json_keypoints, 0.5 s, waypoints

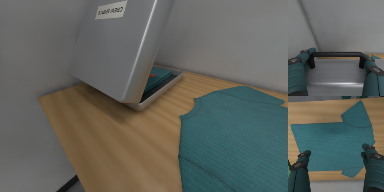R 383 -215 307, 0 0 -100, 0 100 0, 126, tips 0 -75 146, 12 74 147, -12 74 147. L 594 451 455, 89 2 -46, 0 -100 -5, 121, tips 0 76 145, 12 -59 148, -12 -66 146. Base. Head 40 33. Camera 176 58 265, 64 54 -55, 64 -77 0
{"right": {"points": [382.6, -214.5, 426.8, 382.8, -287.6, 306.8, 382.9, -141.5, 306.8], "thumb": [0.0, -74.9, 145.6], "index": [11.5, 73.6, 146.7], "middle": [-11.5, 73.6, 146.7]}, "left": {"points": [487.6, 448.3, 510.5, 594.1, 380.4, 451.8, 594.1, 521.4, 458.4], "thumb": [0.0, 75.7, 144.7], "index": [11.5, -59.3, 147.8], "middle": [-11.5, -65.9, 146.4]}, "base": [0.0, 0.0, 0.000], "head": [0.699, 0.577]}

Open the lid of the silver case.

{"right": {"points": [382.6, -215.2, 426.5, 382.8, -288.3, 306.6, 382.8, -142.2, 306.5]}, "left": {"points": [440.9, 445.3, 523.1, 553.4, 386.3, 475.8, 551.7, 512.3, 483.1], "thumb": [0.0, 41.9, 152.5], "index": [11.5, -38.4, 149.8], "middle": [-11.5, -33.8, 149.5]}, "head": [0.698, 0.577]}
